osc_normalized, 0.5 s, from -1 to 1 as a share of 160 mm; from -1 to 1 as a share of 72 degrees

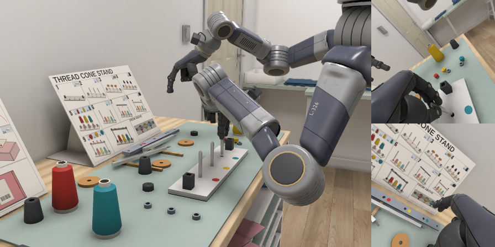R 593 -74 189, 0 0 -100, 99 -12 0, 96, tips 15 -12 123, 23 106 124, 6 106 125, -10 40 66, -21 39 60. L 423 41 95, 6 -25 -97, -22 94 -26, 0, tips 15 -39 124, 24 -53 125, 7 -54 126, -10 -41 59, -21 -40 54. Base. Camera 117 961 372, 40 -88 -25, -91 -42 0

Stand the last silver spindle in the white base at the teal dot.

[0.000, 0.000, 0.000, 0.000, 0.000, 0.000, -1.00, 0.000, 0.000, 0.000, 0.000, 0.000, 0.000, 0.000, 0.000, 0.000, 0.000, 0.000, 0.000, 0.000, 0.000, 0.000, -0.004, 0.015, -0.031, 0.000, 0.000, 0.000, 1.00, 0.000, 0.000, 0.000, 0.000, 0.000, 0.000, 0.000, 0.000, 0.000, 0.000, 0.000, 0.000, 0.000, 0.000, 0.000, 0.000, 0.000, 0.000]
